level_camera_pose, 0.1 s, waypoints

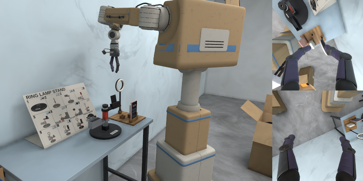R 440 -53 1499, -1 100 1, -88 -1 -48, 126, tips 0 -74 146, 0 74 147. L -144 197 1316, 0 100 0, -53 0 85, 37, tips 0 27 146, 0 -27 146. Base. Camera 555, 1 25 97, 100 -3 0
R610487625499600501412499452126t500500500i500500500 L464549579500600500447500585037t500500500i500500500 B500500500

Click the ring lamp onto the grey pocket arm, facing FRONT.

R610487625500600500412500452126 L467550586500600500433500574038i500499500
